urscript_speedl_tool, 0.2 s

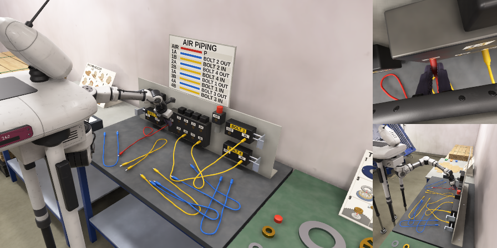R -78 744 1448, 30 89 35, 76 0 -65, 12. Base. Camera 1705, 2 46 89, 100 -4 0

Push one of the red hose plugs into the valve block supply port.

speedl(in_tool([0.002, -0.004, 0.001, 0.00, 0.00, 0.00]), a=5)
rq_move(202)
set_base([0.000, 0.000, 0.00])
